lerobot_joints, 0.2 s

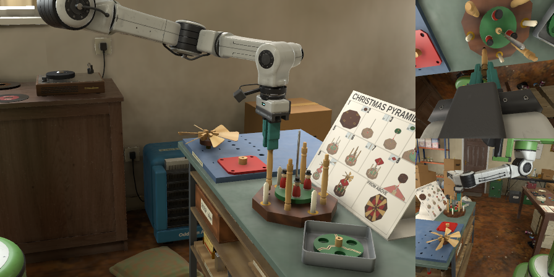R joints -46 74 90 84 -74 -88 -62, 845 -1 173, 1 0 -100, 39 -92 0, 14. Torso joints 437. Base. Camera 752 -1243 571, -5 95 -30, 100 6 1
{"j1.pos": -45.5, "j2.pos": 74.5, "j3.pos": 90.4, "j4.pos": 84.4, "j5.pos": -74.3, "j6.pos": -87.8, "j7.pos": -62.1, "grip.pos": 15, "t1.pos": 437.4, "forward.pos": 0.0, "left.pos": 0.0, "turn_left.pos": 0.0}

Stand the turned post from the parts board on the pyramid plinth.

{"j1.pos": -45.3, "j2.pos": 74.0, "j3.pos": 90.6, "j4.pos": 83.5, "j5.pos": -74.2, "j6.pos": -87.7, "j7.pos": -61.5, "grip.pos": 0, "t1.pos": 437.4, "forward.pos": 0.2, "left.pos": 0.1, "turn_left.pos": 0.0}
